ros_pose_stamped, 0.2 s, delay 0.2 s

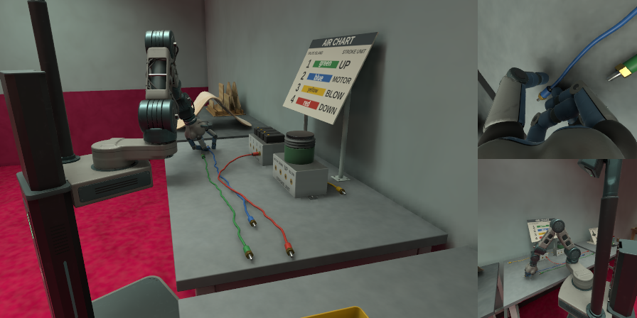R 518 116 8, 45 0 -89, -79 46 -40, 14, tips 0 -35 157, -15 0 128, 0 -2 148, 23 0 97. Base. Camera -270 -1094 420, 60 74 -31, 77 -63 -1
pose: {position: {x: 0.5177, y: 0.1164, z: 0.0081}, orientation: {x: -0.505, y: 0.832, z: -0.120, w: 0.199}}
gripper: {position: 0.0139}
thumb: {thumb_x: 0.0000, thumb_y: -0.0347, thumb_z: 0.1574}
index: {index_x: -0.0154, index_y: 0.0000, index_z: 0.1280}
middle: {middle_x: 0.0000, middle_y: -0.0018, middle_z: 0.1481}
ring: {ring_x: 0.0226, ring_y: 0.0000, ring_z: 0.0966}
base: {forward: 0.0000, left: 0.0000, turn_left: 0.000}

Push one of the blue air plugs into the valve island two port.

pose: {position: {x: 0.5177, y: 0.1165, z: 0.0051}, orientation: {x: -0.505, y: 0.832, z: -0.120, w: 0.199}}
gripper: {position: 0.0085}
index: {index_x: -0.0182, index_y: 0.0000, index_z: 0.1246}
middle: {middle_x: 0.0000, middle_y: -0.0076, middle_z: 0.1443}
ring: {ring_x: 0.0234, ring_y: 0.0000, ring_z: 0.0984}
